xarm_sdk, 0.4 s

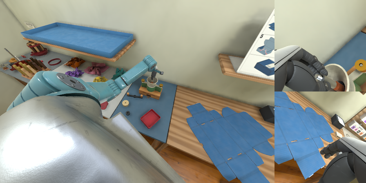R 385 -398 155, 0 0 -100, 100 0 0, 96, tips 15 -12 123, 21 106 124, 4 106 125. L 566 386 197, 0 0 -100, -91 -41 0, 11, tips 16 -33 124, 24 -59 125, 7 -58 125. Base. Head 47 50. Camera 83 56 698, 44 47 -77, 73 -68 0
right.set_servo_cartesian([385.0, -397.5, 154.9, -180.0, 0.1, 90.0])
right.set_gripper_position(850)
right.move_thumb(15.0, -12.0, 123.1)
right.move_index(21.2, 105.6, 124.3)
right.move_middle(4.0, 106.3, 125.3)
left.set_servo_cartesian([565.6, 385.8, 197.4, -179.9, 0.0, -65.9])
left.set_gripper_position(96)
left.move_thumb(15.6, -33.1, 124.3)
left.move_index(23.6, -59.4, 125.2)
left.move_middle(6.8, -58.4, 125.0)
base.move(0.0, 0.0, 0.0)
head.move(46.9, 50.0)

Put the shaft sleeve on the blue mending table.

right.set_servo_cartesian([384.9, -397.6, 154.9, -180.0, 0.1, 90.0])
left.set_servo_cartesian([565.0, 385.9, 265.1, -179.9, 0.0, -65.9])
left.set_gripper_position(0)
left.move_thumb(16.5, -43.3, 121.4)
left.move_index(22.6, -55.1, 123.2)
left.move_middle(6.2, -54.0, 123.2)
head.move(46.8, 50.0)
